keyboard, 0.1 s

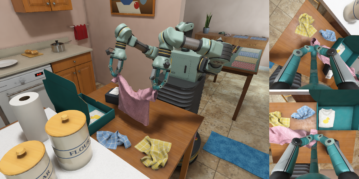R -120 377 845, -23 93 -30, -40 19 90, 0, tips 0 -7 147, 6 3 148, -8 5 148. L 101 375 681, -23 93 -30, -80 -35 -48, 0, tips 0 8 147, 4 -6 148, -6 -5 147. Base. Camera 710, -1 50 87, 100 1 0

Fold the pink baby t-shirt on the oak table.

R> a4 f8 s5 z49 L> a3 f8 s5 z47
